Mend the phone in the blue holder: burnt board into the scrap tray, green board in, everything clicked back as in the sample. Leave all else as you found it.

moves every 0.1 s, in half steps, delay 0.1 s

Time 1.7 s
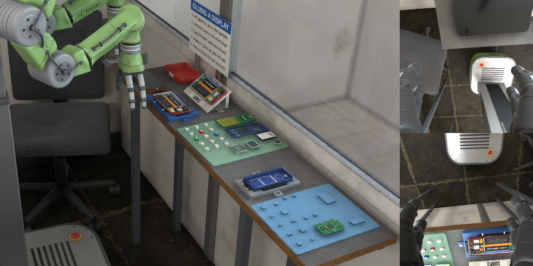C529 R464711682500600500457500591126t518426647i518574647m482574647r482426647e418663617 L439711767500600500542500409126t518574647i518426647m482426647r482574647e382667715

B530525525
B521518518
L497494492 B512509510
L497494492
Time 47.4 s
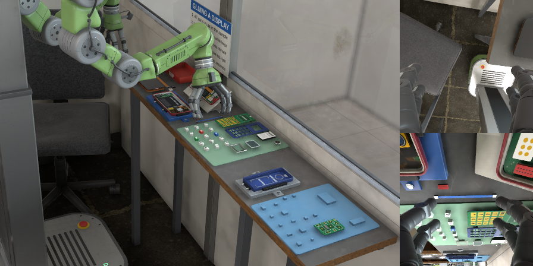C529 R528729694521591464587500550087t519449646i518551647m482550646r482449646e457683666 L432719791500600500559500419126t518574647i518426647m482426647r482574647e387680732

R476470512500470506500r500505500
R471478517500466506500t500502500i500496500m500496500r500505500
R473486518500466506500i500496500r500503500
R473490518502466507500
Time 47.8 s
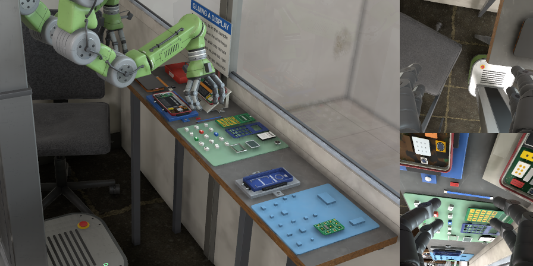C529 R523724697526592470573502568076t519455646i518547647m482545646r482455646e454682664 L432719791500600500559500419126t518574647i518426647m482426647r482574647e387680732

R473494518502466507500i500495500m500495500r500505500
R473498518500466506500t500507500i500488499m500487499r500513499
R475498516500466506500t500501500i500499500m500501500r500499500
R473500516502466507500i500503500r500496500
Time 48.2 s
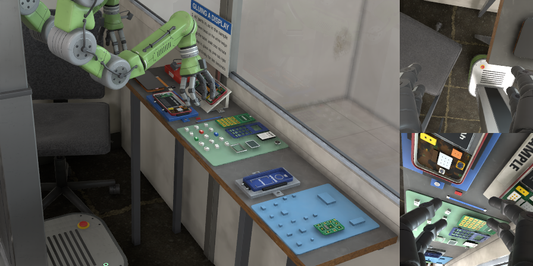C529 R517723702528593478550505586063t519459647i518538646m482537646r482463646e449683661 L432719791500600500559500419126t518574647i518426647m482426647r482574647e387680732

R473500518502466507500
R473498518502466507500m500503500r500497500
R473498516502466507500
R473500516502466507500
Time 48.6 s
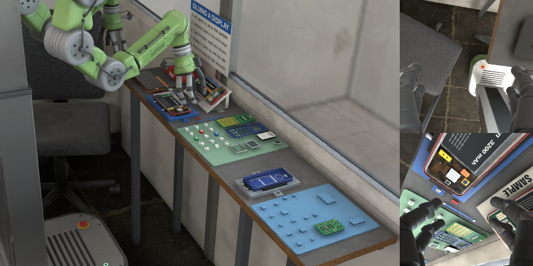C529 R512723706528595486529505595071t519456646i518543647m482544646r482457646e446683659 L432719791500600500559500419126t518574647i518426647m482426647r482574647e387680732

R475500518502464507500
R475500518502464507500
R473498516502466507500
R473498516500466506500
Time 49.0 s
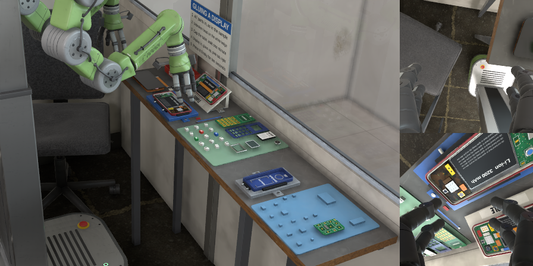C529 R506723711525597496500505600071t519456646i518544647m482544646r482456646e443684656 L432719791500600500559500419126t518574647i518426647m482426647r482574647e387680732

R473500518501466504500
R475500518503466505500
R475500516502466507500
R475502516502466507500
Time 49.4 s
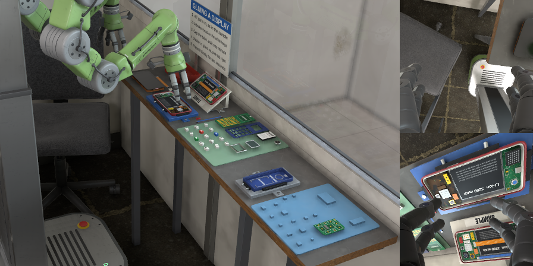C529 R501723714522597502477503597071t519456646i518544647m482544646r482456646e442684655 L432719791500600500559500419126t518574647i518426647m482426647r482574647e387680732

R475506516502466507500
R478516515502470507500
R481522512501478504500
R488514505501488502500
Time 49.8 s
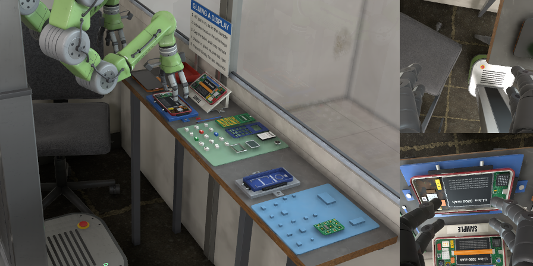C529 R495726719516598508453501588071t519456646i518544647m482544646r482456646e441684654 L432719791500600500559500419126t518574647i518426647m482426647r482574647e387680732

hold
hold
hold
R500508498
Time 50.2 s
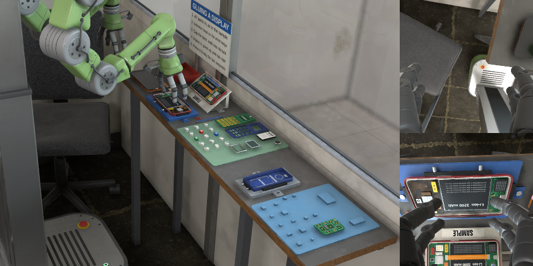C529 R495727719515598509452500588071t519456646i518544647m482544646r482456646e441685654 L432719791500600500559500419126t518574647i518426647m482426647r482574647e387680732

R500516498
R500514498
R499510498
R498508500500498500500
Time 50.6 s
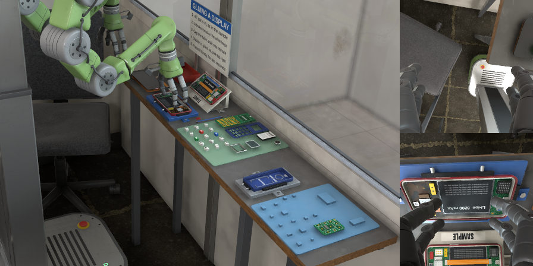C529 R495730719515598509452500588071t519456646i518544647m482544646r482456646e441685654 L432719791500600500559500419126t518574647i518426647m482426647r482574647e387680732

R498506500
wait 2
Rt500503500i500497500m500497500r500503500
Rt500509500i500492500m500491500r500509500
Rt500512500i500488500m500488500r500512500
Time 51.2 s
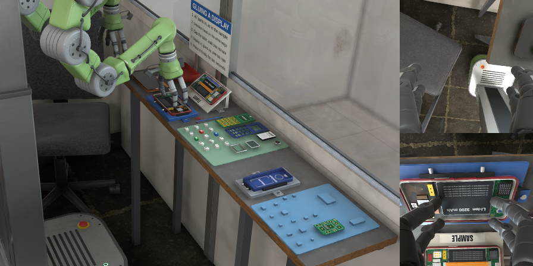C529 R495730719515598509451500587071t519457646i518543646m482544646r482457646e441686653 L432719791500600500559500419126t518574647i518426647m482426647r482574647e387680732

Rt500512500i500488500m500488500r500512500
Rt500505500i500501500m500488500r500512500
Rt500500499m500488500r500512500
Rt500504499i500496499m500498499r500502499
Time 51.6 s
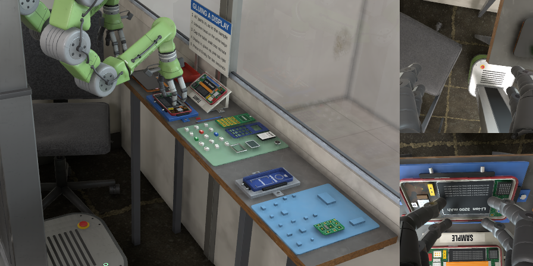C529 R495730719515598509451500587060t519463647i518540647m482530646r482470647e441686654 L432719791500600500559500419126t518574647i518426647m482426647r482574647e387680732

Rt500509499i500487499m500494498r500506498
Rt500515498i500479497m500488496r500512496
Rt500517496i500477496m500486495r500514495
Rm500490497
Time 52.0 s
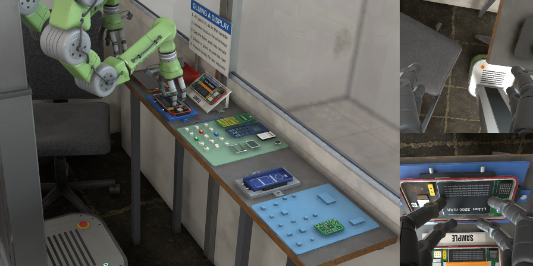C529 R495730719515598509451500587060t519464647i518540646m482521644r482480645e441686654 L432719791500600500559500419126t518574647i518426647m482426647r482574647e387680732

Rm500496499r500504499
hold
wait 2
R499496498
R499490498
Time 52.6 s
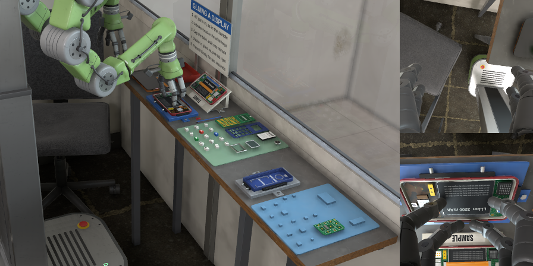C529 R495730719515598509451500587060t519464647i518540646m482511642r482489642e441686653 L432719791500600500559500419126t518574647i518426647m482426647r482574647e387680732

R498484500
R498482500
R499488498
hold
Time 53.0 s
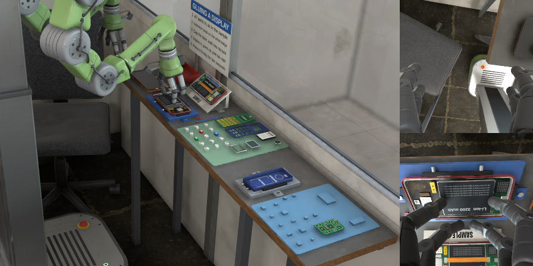C529 R495727719515598509451500587060t519464646i518540647m482511642r482489642e441685654 L432719791500600500559500419126t518574647i518426647m482426647r482574647e387680732

hold
hold
R510490486500508500500
R521484472500514500500
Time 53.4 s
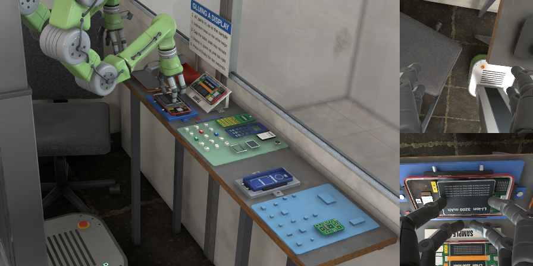C529 R495727718515598508452500588060t519464646i518540647m482511642r482489642e441685654 L432719791500600500559500419126t518574647i518426647m482426647r482574647e387680732

R538488456500522500500
R550496443500530500500
R559498432500534500500
R561498429499536498500
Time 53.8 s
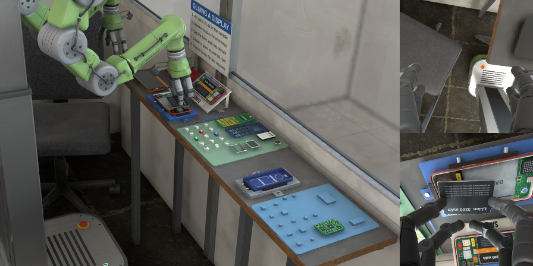C529 R505725708516599506469499595060t519464646i518540647m482511642r482489642e442684653 L432719791500600500559500419126t518574647i518426647m482426647r482574647e387680732

R564498428499538498500
R564498428500538500500
R564498428500538500500
R564498428498536500500
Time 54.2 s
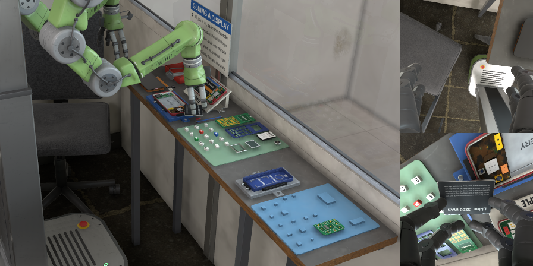C529 R519725693517599501496499600060t519464646i518540647m482511642r482489642e445685652 L432719791500600500559500419126t518574647i518426647m482426647r482574647e387680732

R562500427498536500500
R561498429499538498500
R563498430499538498500
R564498428500536500500
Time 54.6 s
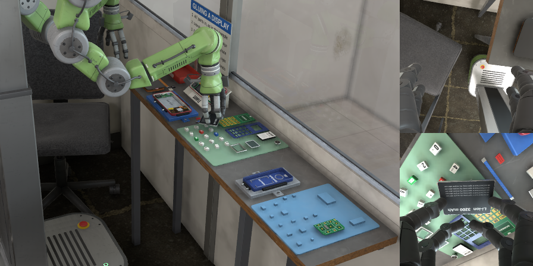C529 R533725677517598496524500597060t519464646i518540647m482511642r482489642e452684653 L432719790500600500559500419126t518574647i518426647m482426647r482574647e387680732

R564498428500536500500
R564498428499538498500
R563498430499538498500
R563498430498536500500
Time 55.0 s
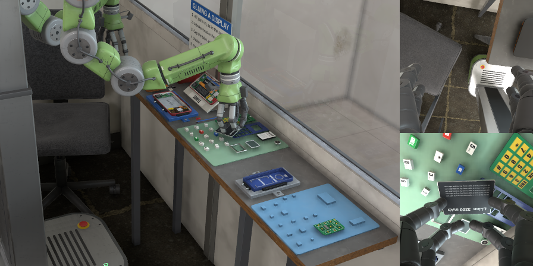C529 R547725661515599492550500586060t519464646i518540647m482511642r482489642e463682652 L432719790500600500559500419126t518574647i518426647m482426647r482574647e387680732

R564496428500536500500
R564496428500538498500
R561498429499538498500
R561500431499536498500
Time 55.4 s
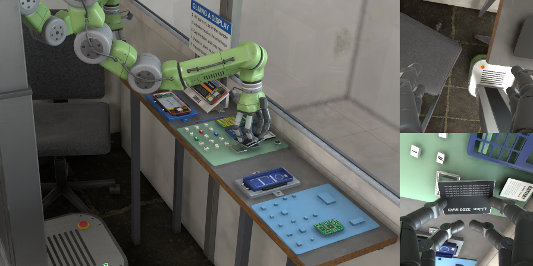C529 R563725643511599487575500566060t519464646i518540647m482511642r482489642e480676648 L432719790500600500559500419126t518574647i518426647m482426647r482574647e387680732

R557508438500532498500
R546518448500528498500
R529530466499518498500
R514534485499508498500
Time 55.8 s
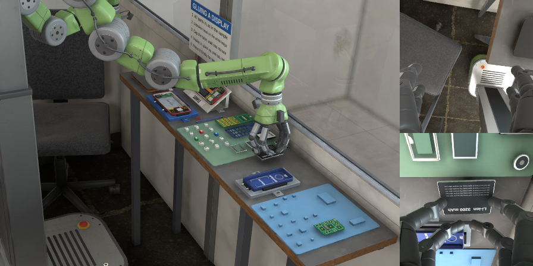C529 R574730632508599485587500550060t519464646i518540647m482511642r482489642e491671644 L432719790500600500559500419126t518574647i518426647m482426647r482574647e387680732

R503524497
R498510500t500515497m500501500r500499500
R498500501t500510498i500483497m500508502r500492502
R497496503500500500500t499500500i500495500m500522505r500478505
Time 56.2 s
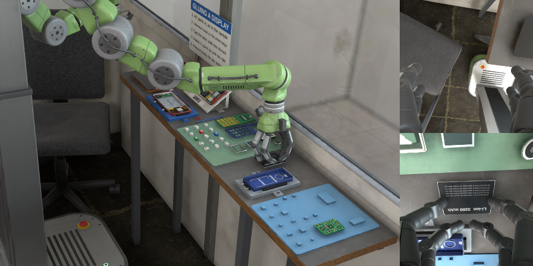C529 R575733631509598485587500549060t519464646i518540647m482512642r482488642e492671643 L432719790500600500559500419126t518574647i518426647m482426647r482574647e387680732

Rt500493500i500503500m500530504r500470504
Rt500491500i500504500m500524502r500475502
Ri500505500
Rt500497500m500506500r500494500
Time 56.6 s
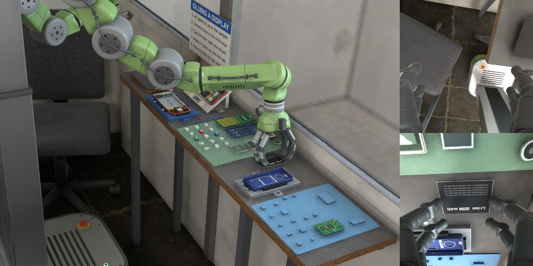C529 R575733631509598485587500549069t518457646i518542647m482540646r482460647e492671644 L432719790500600500559500419126t518574647i518426647m482426647r482574647e387680732

hold
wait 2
R496498501
hold
R498498501
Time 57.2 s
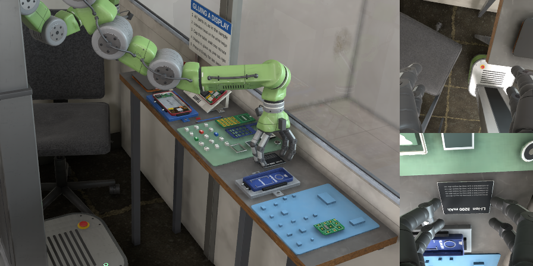C529 R574733631509598485587500549072t518455646i518544647m482544646r482456647e492671644 L432719790500600500559500419126t518574647i518426647m482426647r482574647e387680732

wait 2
R495478503
R489460510t500503500i500497500m500497500r500503500
R472458528t500509500i500492500m500491500r500508500
R453466546t500512500i500488500m500488500r500512500
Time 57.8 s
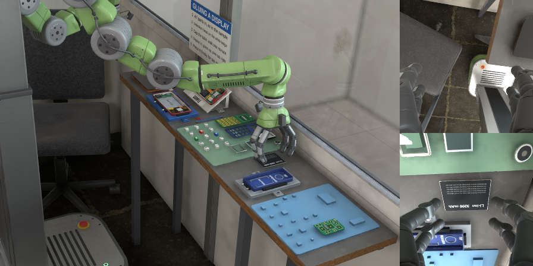C529 R574729632509598485587500549072t518456646i518543647m482543646r482457647e491671644 L432719790500600500559500419126t518574647i518426647m482426647r482574647e387680732

R437480562t500512500i500488500m500488500r500512500
R428494572t500512500i500488500m500488500r500512500e442522526 Le501502502
R425500576501500502500t500512500i500488500m500488500r500512500
R424500578t500512500i500487500m500488500r500512500
